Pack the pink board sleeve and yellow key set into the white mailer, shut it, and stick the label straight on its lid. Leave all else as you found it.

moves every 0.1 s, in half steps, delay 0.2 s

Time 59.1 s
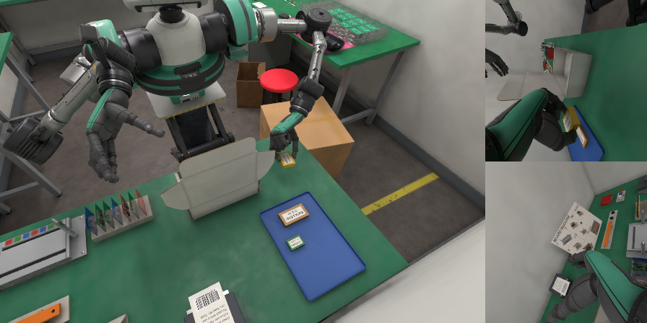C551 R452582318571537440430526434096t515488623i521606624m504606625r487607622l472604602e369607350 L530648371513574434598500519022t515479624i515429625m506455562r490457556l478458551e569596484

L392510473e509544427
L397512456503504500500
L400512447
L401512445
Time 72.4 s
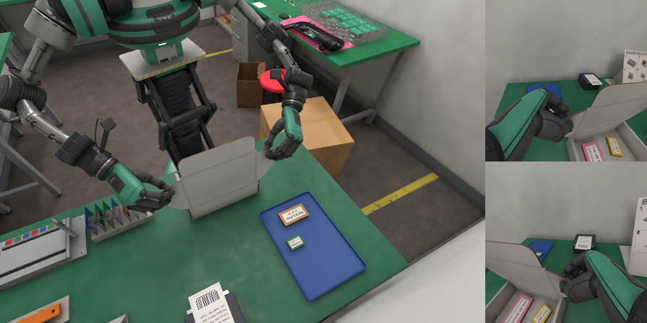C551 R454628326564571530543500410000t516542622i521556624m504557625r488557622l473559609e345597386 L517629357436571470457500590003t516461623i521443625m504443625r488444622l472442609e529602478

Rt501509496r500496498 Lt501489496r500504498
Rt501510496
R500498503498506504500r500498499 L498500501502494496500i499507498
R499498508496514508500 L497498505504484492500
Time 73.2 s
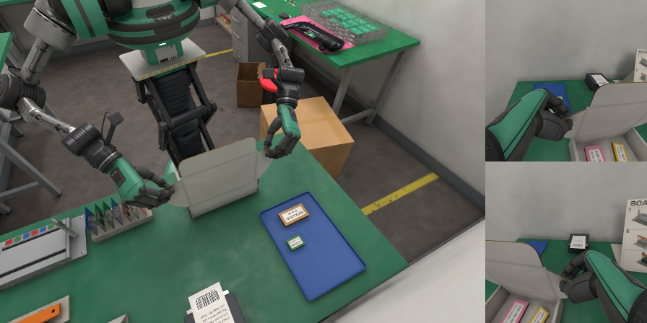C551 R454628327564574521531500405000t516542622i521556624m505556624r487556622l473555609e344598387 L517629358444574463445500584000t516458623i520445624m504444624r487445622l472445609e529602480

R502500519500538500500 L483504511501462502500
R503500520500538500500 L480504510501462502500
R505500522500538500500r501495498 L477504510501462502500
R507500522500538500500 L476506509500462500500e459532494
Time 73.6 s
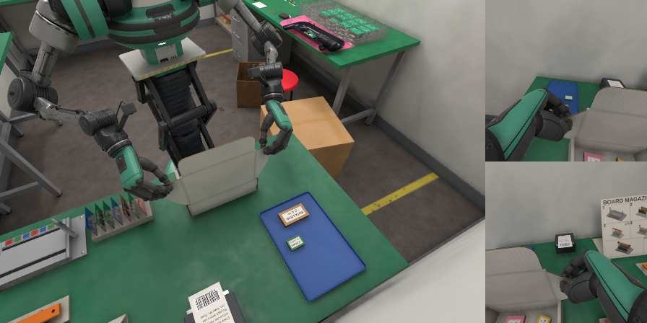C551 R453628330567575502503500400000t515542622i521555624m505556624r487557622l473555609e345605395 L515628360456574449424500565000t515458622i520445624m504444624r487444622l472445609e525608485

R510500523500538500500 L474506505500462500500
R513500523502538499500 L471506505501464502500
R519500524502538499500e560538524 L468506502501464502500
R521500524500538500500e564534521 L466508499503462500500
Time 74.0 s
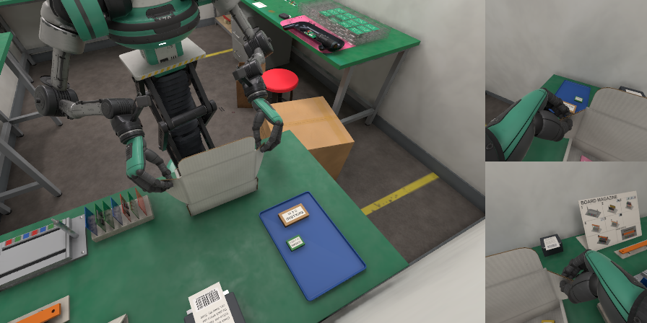C551 R453628333565575486479499402000t515543622i521556624m505556624r487556622l473555609e353615403 L513628362470574439411501545000t515458622i520445625m504444624r487445621l472445609e516614484

R524500524500536500500e570530518 L465508494503464500500i500509497m500503499r500501500
R529500523500534500500i500492497r500499500e574526516 L463508491501466502500e455510456
R532500521500528500500t501508497e564518511 L464510490501472502500e473500460
R530502519500518500500i500490497m500497499 L466510489503482500500e486496466
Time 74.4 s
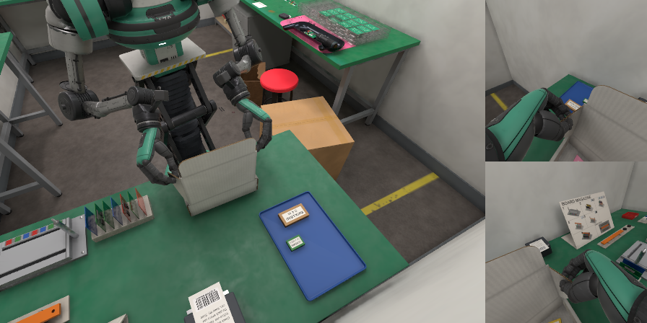C551 R456627337558574466450500413000t516543622i521558625m505556624r488553621l473555609e365622408 L508628362490574433401501516000t517457622i520443625m504445624r487447621l472445609e506619479

R520506522499506496500r500499500 L469514499498494501500t498490496i500510496m501500500e491500492
R508514529494500489500i500491497m499499500 L470522513490500503500t496491497m500501500r500501500e486514524
R498520537492496486500m499500501 L471528525485502504500e483520549
R495526539490496485500t498509496r500499500 L472534529484504502500e486520554
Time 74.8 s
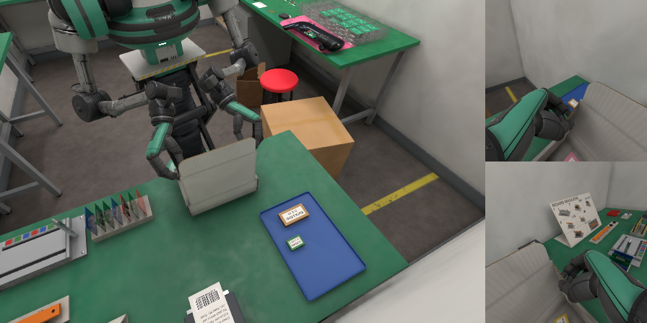C551 R459628341555572458439500421001t519542623i521560625m505554624r488552621l473555609e374624410 L503628362499572430400501503000t519458623i521440626m504446624r487447621l472445609e502619473

R494532538489494483500 L474538528482506504500
R494538535489494483500 L477546526482506504500
R495540532491494482500 L479548524481504502500t494491496m501503498
R495544529492494483500t497508497m501498499 L480550523482504504500
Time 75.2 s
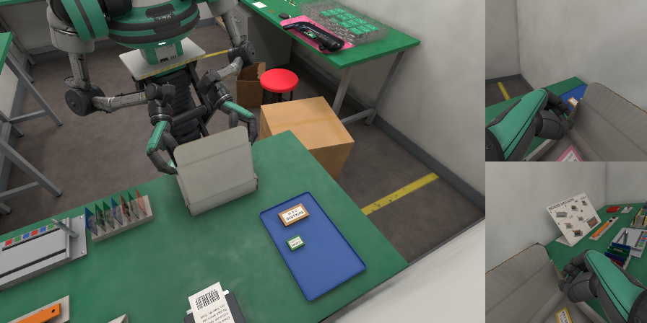C551 R456631348562561451439499421002t518542622i521562626m503556625r488551621l473555609e365624417 L499632369499561421400501502001t519458623i521438626m504445624r487448621l472445609e500623484

R494546528492494486500 L485550522484506505500
R493542523493496488500 L489548521485506504500e504498540
R491538517494496489500 L494544518488504501500
R491534512495496491500i499486496 L498538514491504502500
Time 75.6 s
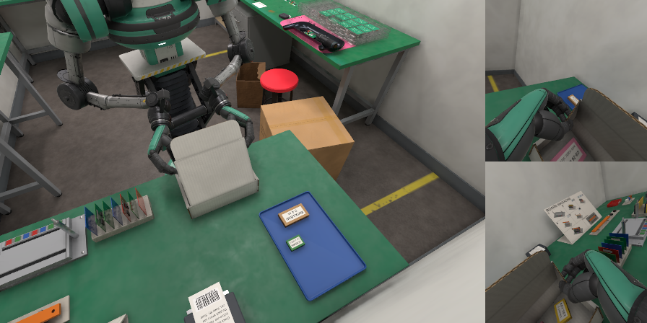C551 R453638353569549447439499421003t516541623i522562625m504557626r488551621l473555609e356622425 L497639374498549413400500503003t515459623i521439626m505444624r487448621l472445609e499624496

R495526507 L499528508t499490496i499513496
R500514503 L498518501498502501500
Rt502510496i499489496m500497498 L496510498501502502500
Lt501489496i499510497
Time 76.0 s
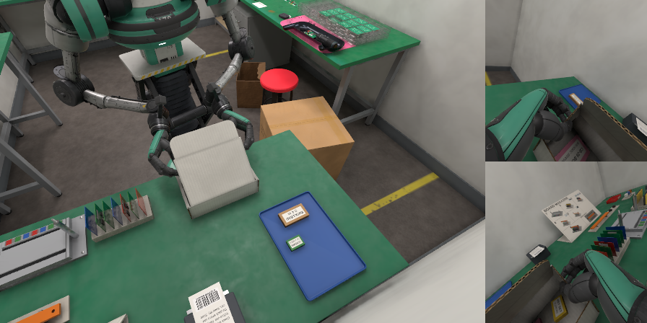C551 R451643355572543445439500420002t515541623i522559625m504556625r488551621l473555609e352621428 L497644377497543410400501503002t514460623i521442625m505444624r487448621l472445609e500624501

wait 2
Lt501495498i500505498m500502499
R506504501503502500500 Lt499500500i501500500m500501500
R507504502502504503500 L498508497t500501500i500499500m500499500r500499500l500499500
R507504502502504503500t503511496 Lt499500500i500501500
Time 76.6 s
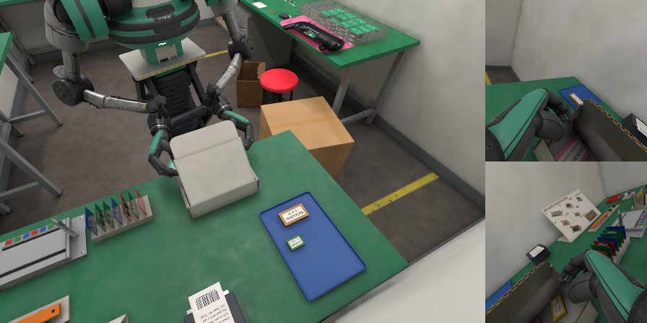C551 R450643355572543445439500421002t515540623i522559625m504556625r488551621l473555609e352620428 L497644377497543410400500503002t514460623i521442625m505445624r487448621l472445609e499624501

R507504502502504503500 L502504499t499500500i499500500m500499500
R504504502502504503500 L503502500
R504504502502504503500 L501502502t500507500i500496499m500494500r500493500l500493500
R504504502504504502500e510504497 L499500506t501510500i500492499m500491501r500488500l500490500
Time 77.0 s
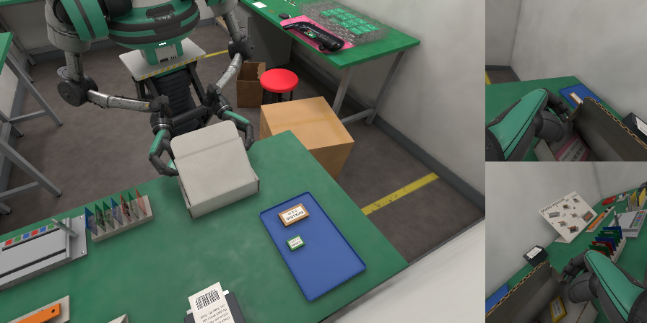C551 R451643355568545442436500424001t515541623i522558625m504556624r488551621l473555609e354622430 L497645377496543410400500504005t514462624i521439626m505444624r487447621l472444609e500624502

R504504502504504502500 L494498515i500492499m500491501r500488501l500491500
R504502502502504503500 L489498529t501506501i500494500m499494501r500492501l501492500
R504502502502506503500 L496490544503510500500i500500501m499498500
R504502502502506503500 L513478556507524499500i500503500e564460562
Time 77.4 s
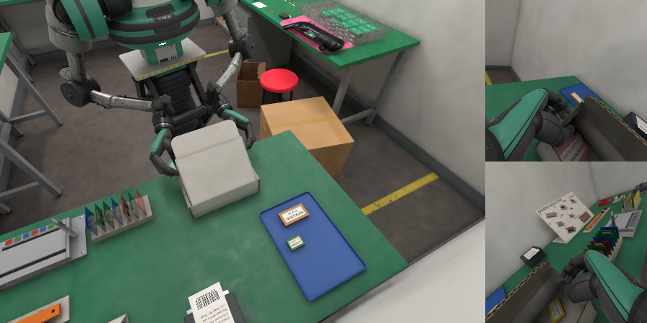C551 R451643355566546440433500426000t516541623i522557625m504556624r488551621l473555609e356623430 L496644379496544410400500504023t515471624i521432625m505435625r487435621l472435609e500624503

R504502502502506503500 L536472548512532499500l500499500e593438559
R504502502501506502500 L551472529514536499500i500502500
L555472505514538499500
L550474486513538497500t500499500i500499500r500501500
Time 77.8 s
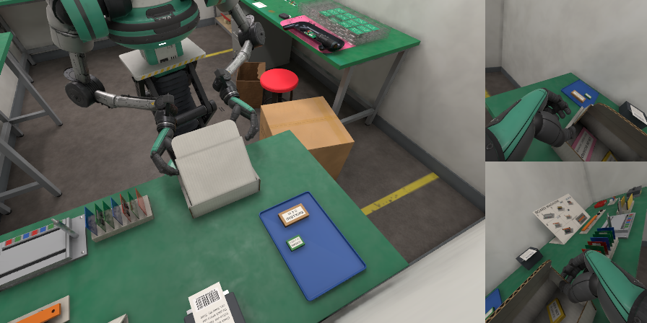C551 R451643355562548438429500429000t516541623i522557625m504556624r488551621l473555609e359624431 L500641390481549415402500521024t515473625i521434625m504433625r487433622l473431609e511616514

R499502498501500502500 L542474469513536497500t500498500i500501500r500503500l500503500
Rt503510496i498490497m500498500r500499500l500499500 L533474458513536497500t501493499i500503500m500501500r500505500l500506500
L526474446512536496500t500497500i500502500m500502500r500503500l500503500
L519476440511536494500t500496500i500505500m500504500r500504500l500504500
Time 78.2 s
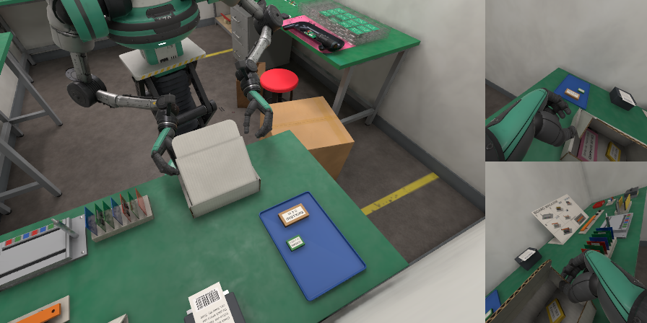C551 R451644355561548437429500430000t516541623i522557624m504556624r488551621l473555609e360624431 L507637387463557426410498544024t515472625i521433625m504433625r487434622l473431609e528602514

Rt502512496m500497499r500499500l500499500 L504480431511538494500t500497500i500505500m500504500r500505500l500505500e541454419
L488486423512538493500t500496500i500505500m500505500e531460407
L467496416511536491500t500496500i500505500m500505500r500506500l500506500e517472395
L444508412511534491500t500496500i500505500m500505500r500506500l500506500e499484389
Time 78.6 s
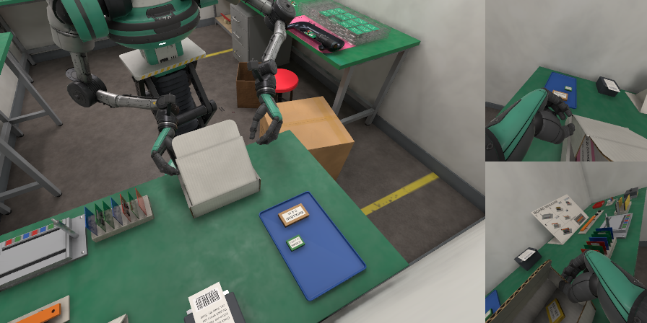C551 R451644355561548437428500430000t517541623i520556625m504555625r488550621l472554609e360624432 L509632374446564446427496569013t515466624i521439626m504438625r487441622l472439610e537593502

L428518414508532491500t500496500i500506500m500505500r500506500l500506500e484494386
L417524420508530491500t500496500i500506500m500505500e470498391
L418528432507524492500t500496500i500505500m500505500e463504404
L426526441505518493500t500496500m500505500e461504418
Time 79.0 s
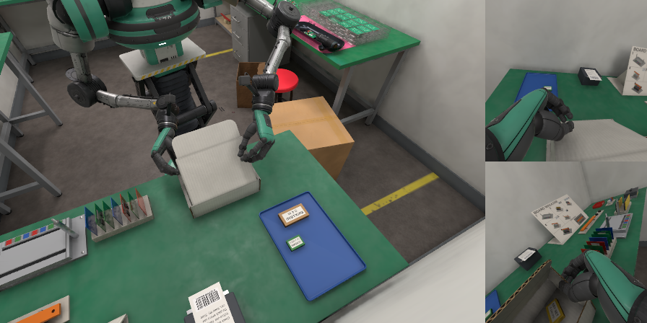C551 R451644355561548437428500430000t516541623i520556625m504555625r488550621l472554609e360624432 L497635357438571465446495584002t516462624i521446626m504444625r487448622l472446610e538588479

L448520462503512495500t500495499i500504499m500501500
L475508484t501489496i499507497m501502499
L495502497t501486495i499508497m501503499
Lt501493498i499505498m500502499
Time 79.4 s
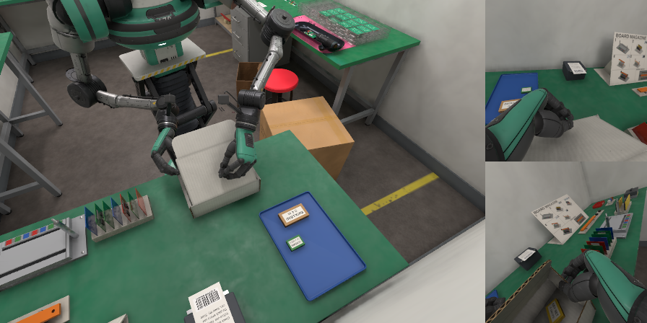C551 R451644355561548437428500430000t517541623i520556625m504555625r488550621l472554609e360624432 L484640348437574475457493590000t515459625i521448626m504448625r487449622l472447610e531589462

Lt501497499i500504499m500501500
L500504503i500504499
Rt501512495r500499500l500499500 L502510509t500497499i500504499
Rt501506498i500496499m500499500 L503514513t500497499i499503499
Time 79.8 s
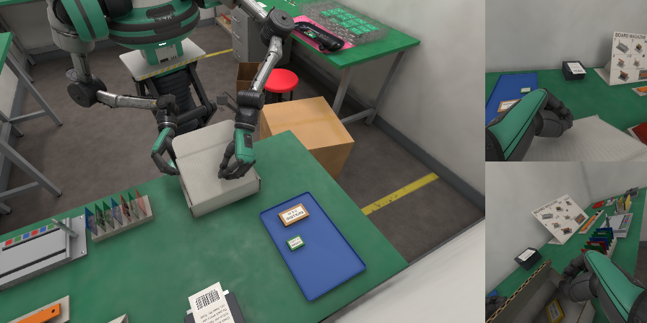C551 R451644355561548437428500430000t517541623i520556625m504555625r488550621l472554609e360624431 L483640348438574475457494590000t515457624i522448626m504449625r487449622l472447610e531589462

Rt500499500i500501500m500501500r500501500l500501500 L501514514t500497499
Rr500502500l500502500 L500508510m500500499
Rt500498500i500502500m500502500r500503500l500503500 Li500502499
Rt500498500i500502500m500502500r500503500l500503500 Lr500501499
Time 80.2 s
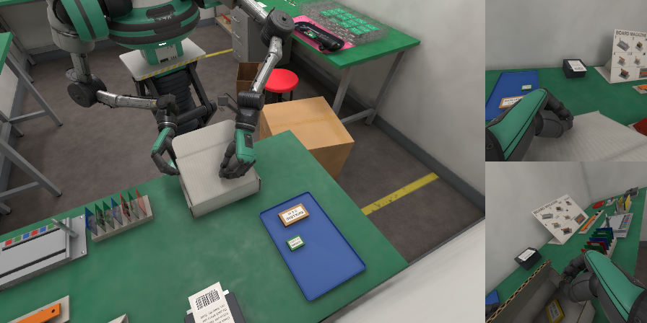C551 R451644355561548437428500430001t516540623i520557625m504556625r488550621l472553609e360624431 L484642350438574475456494590000t514458624i521449626m504449625r487449622l472447610e531590464

Rt500497500i500503500m500504500r500504500l500504500 Li500502499
R499498498t499494500i500504500m500506500r500509500l499509500 Lt501496498
Rt499494501r500510500l499509500 L498502501
Rt499495501i501502500r500508501l500507500
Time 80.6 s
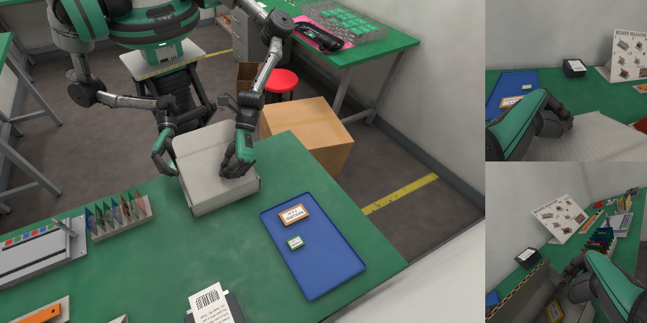C551 R451644355561549438429500430007t516537623i520560625m504559625r488554621l472558609e360624431 L484642350438574475456494590000t514459625i521450625m504449624r487449621l472447610e531590464

Rl501502500 Lm500500501
Rt500495500i501503500m500503500r500504501l501503500
R497498500t500499500i500501500m500501500r500501500l501500500
R496498501t500496500i500503500m500503500r500503500l500503500 Li500499500
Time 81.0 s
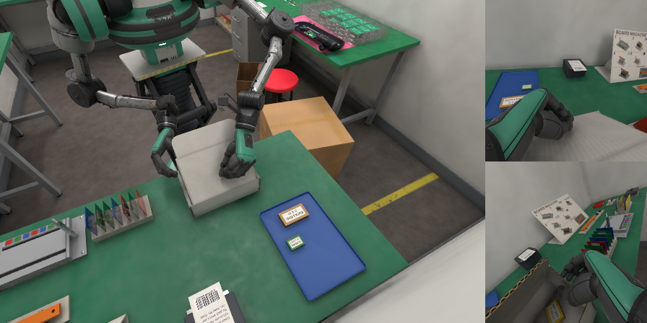C551 R451644355561549438429500430016t515532624i521563625m504563625r488563622l472566609e360624431 L484642350438574475456494590000t514460624i521451625m504449625r487449621l472447610e531590464

R494498505
R491496515 Li501499500r500499500
R484494528 Lt501496499
R480488546502498509500t500499500i500501500m500501500r500501500l500501500
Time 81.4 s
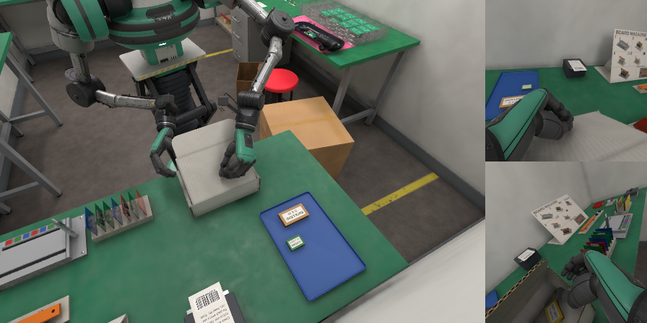C551 R450643355561549438429500430023t515528624i521566625m504566625r488566622l472568609e359624432 L484642350438574475456494590000t514460624i521451625m504449625r487449621l472447610e531590464

R478478563506494523500e478488520
R485468565504492535500r500501500e488492517 Lr500499501
R496464557501492540500e501500512 Lt500496498
R505462545498490540500
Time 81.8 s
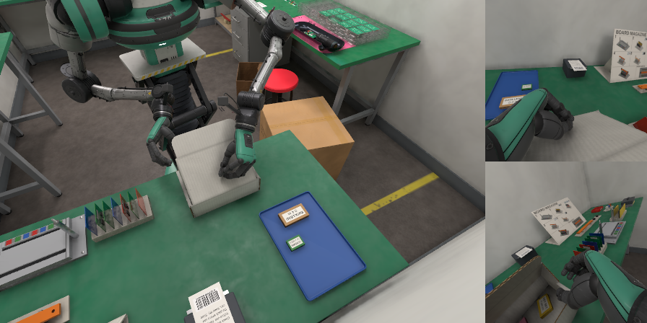C551 R446640366557557440431494428025t515527624i521567625m504567625r488567622l472569609e355622436 L484642350438574475456494590000t514460624i522451625m504449625r487448621l472447610e531590464

R511458537494488538500
R516458530490488536500 Lr500501500
R519458524487488536500
R522460521484486535500
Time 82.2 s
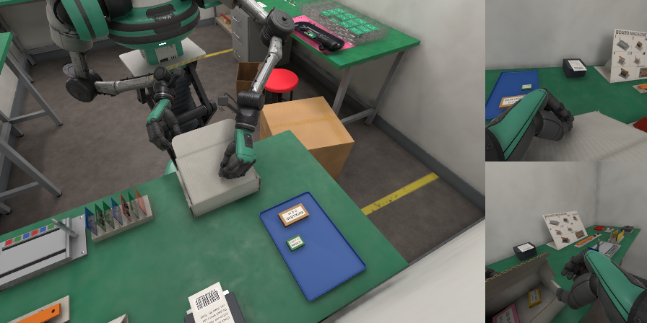C551 R446633376544569443441474423025t515527624i521567625m504567625r487568622l472569609e357622437 L484642350438574475456494590000t514460623i522451625m504449625r487447622l472447610e531590464

R523462520482484532500
R526466517481484530500
R528470516479484529500
R530476515477482526500e512504473
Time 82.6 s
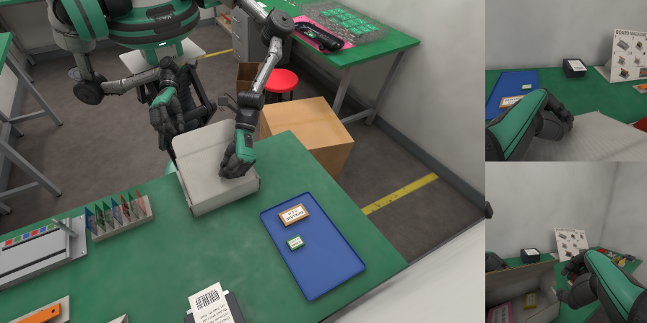C551 R450624380532572439458453423025t515527624i521567625m504567625r488568622l472569609e362625436 L484642350438574475456494590000t514460623i522451625m504449625r487448622l472447610e531590464

R531480514476480524500
R533482512475480523500
R533486512473480521500 Lt501496499
R536490513472478519500
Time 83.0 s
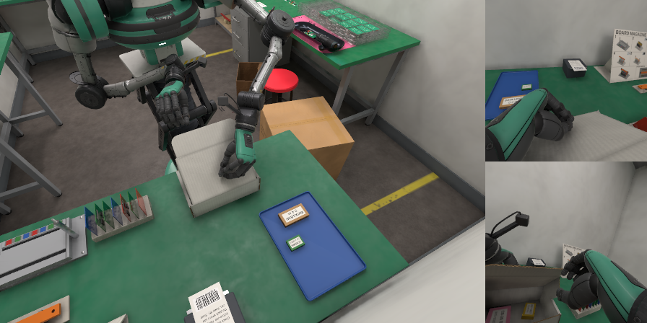C551 R457619383527567431479434428025t515527624i521567625m504567625r488568622l472569609e365626431 L484642350438574475456494590000t514460623i522451625m504449625r487448622l472447610e531590464

R537492512472478519500
R537494509472478517500
R537498509471476515500
R539500508471476512500
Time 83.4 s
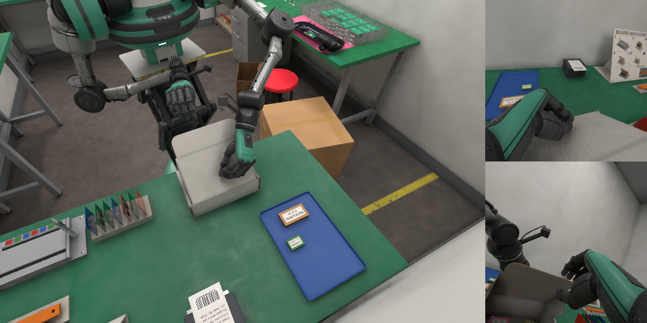C551 R464616385528556422500419442025t515527624i521567625m504567625r488568622l472569609e366626426 L484642350438574475456494590000t514460624i522451625m504449625r487448622l472447610e531590464

R539502508472476509500
R529502505479482506500
R514500502490492503500
hold
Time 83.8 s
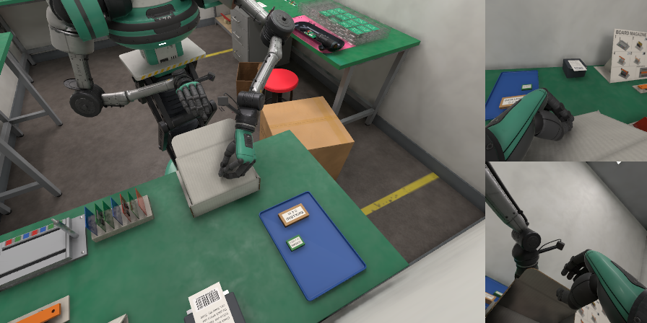C551 R473616386537542417516409461025t515527624i521567625m504567625r488568622l472569609e366625419 L484642350438574475456494590000t514460624i522451625m504449625r487448622l472447610e531590464

hold
R499500498r500499500l500499500
R503494488499498498500t500502500 L500500500
R509492475496498498500t501509498i500497499m500498499r500498500l500498500
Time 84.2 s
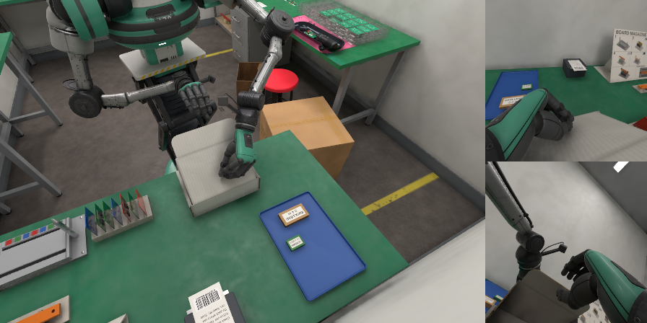C551 R474616386539540417517409463025t515527624i521567625m504567625r488568622l472569609e366625417 L484642350438574475456494590000t514460624i522451625m504449625r487448622l472447610e531590464

R514506469t500501500i499500500m500499500
R515524468496500498500t500508498i500496499m500498499r500496500l500496500
R513532472496500498500t499498501i500501501m500499501r500497500l500497500
R511530476496500498500t500501501i500497501m500496501r500495500l500495500
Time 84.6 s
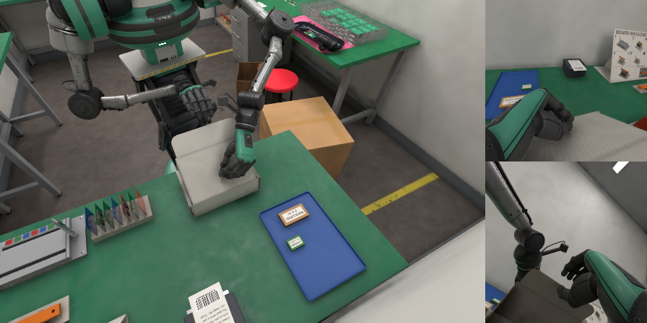C551 R475616382540539417517408465019t516532623i521565625m504566625r488566622l472568609e367624415 L484643350438574475456494590000t514460624i522451625m504449625r487448622l472447610e531590464

R506518485496500498500t500500502
R502506496496500498500t500503501i500495500m500495500r500499500l500495500
R498502501496500498500t500505500i500494500m500494500
R500500500496500498500t500506500i500494500m500494500l500494500
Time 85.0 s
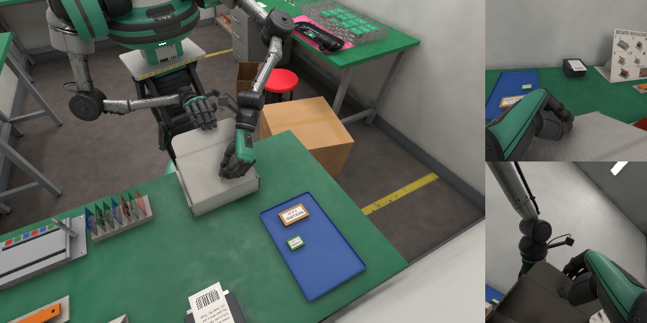C551 R478621377540535415515406469015t515532625i521563626m504562626r487562622l472562609e369624413 L484643350438574475456494590000t514460624i522451625m504449625r487448622l472447610e531590464

R500500500496500498500t500506500i500494500m500499500l500494500
R500502500493500498500t500505499i500499499m500501499l500494500
R499508498484500492500i500497499m500497499r500499499l501495499
R500512497474498487500t501510495i500493497m500494498r500498499 L502500499
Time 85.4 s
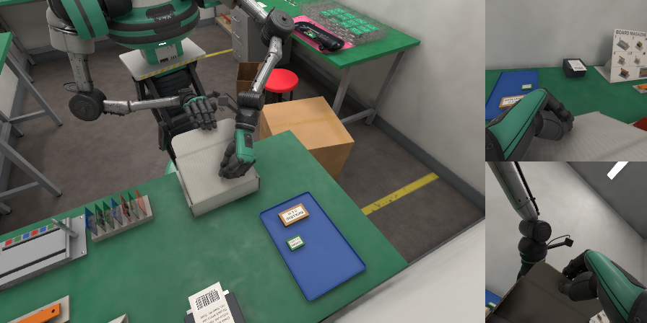C551 R478621377541531414513405472004t515539625i521557626m504558626r487562622l472557610e369624412 L484643350438574475456494590000t514460624i522451625m504449625r487448622l472447610e531590464

R502514496469498484500t502520491i499487495m500492497r500497499
R502516496469500484500t503527488i499485494m501492497r500497499
R503514498469500484500t503526488
R502514496466498483500m501493497r500498499 L498502501
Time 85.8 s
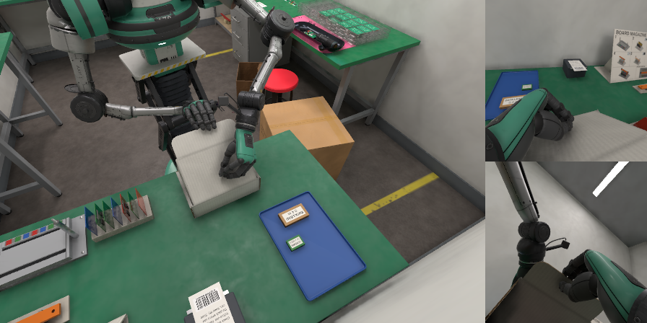C551 R478622377542511410505401490000t515541623i521556625m504556625r487560621l472556610e372624410 L484642350438574475456494590000t514460624i522451625m504449625r487447622l472447610e531590464

R502512496466498483500t503524489i499485494m500492496 L498504501
R502512493468498482500
R504512492468498482500 L499502498
R504512492469498484500 L499502498
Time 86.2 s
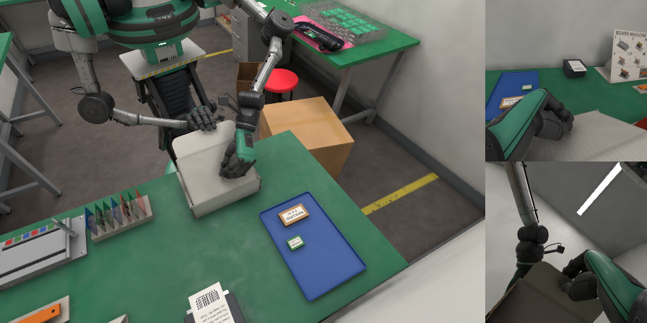C551 R478624377542485411494401514000t515542623i522556625m504556625r487560621l472557610e378624408 L484642350438574475456494590000t514460624i522451625m504449625r487446623l472447610e531590464

R502514493479498489500 L499504498
R502518496 Lt501493498i500501499m500501499
R502520496 Lt501492498
R502522496 Li499501499
